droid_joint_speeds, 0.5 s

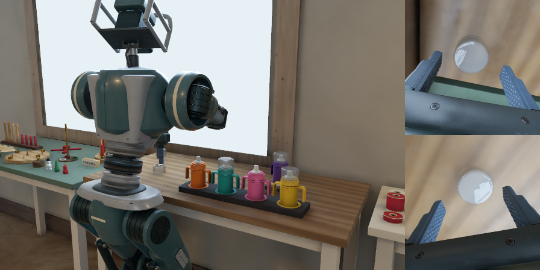R joints 72 -13 -89 76 -108 90 134, 355 163 70, 0 0 -100, 71 71 0, 82. L joints 78 37 -85 50 -96 81 -76, 601 352 70, 1 -1 -100, -100 -2 -1, 82. Torso joints 399. Base. Camera -849 -812 483, 83 52 -19, 53 -85 0

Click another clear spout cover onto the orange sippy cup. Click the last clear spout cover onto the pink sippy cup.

[0.00, -0.01, 0.00, -0.01, 0.00, 0.00, 0.00, 0.26, 0.00, 0.00, 0.00, -0.01, 0.00, 0.00, -0.01, 0.26, 0.000, 0.000, 0.007, 0.000]
